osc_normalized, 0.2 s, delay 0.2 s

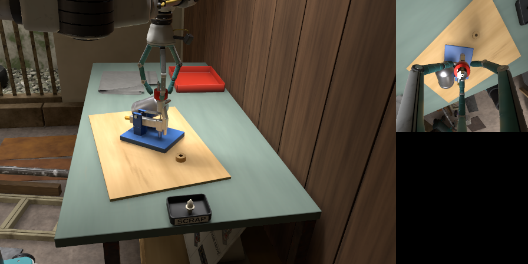R 606 29 189, 0 0 -100, -91 -41 0, 50, tips 0 -32 199, 27 16 200, -27 16 199. Camera 403 -923 562, 29 84 -46, 95 -30 5

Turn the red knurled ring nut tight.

[-0.004, -0.001, -0.001, -0.002, 0.009, 0.651, 0.42, 0.000, 0.000, 0.000, 0.000, 0.000, 0.000, 0.000, 0.000, 0.000]
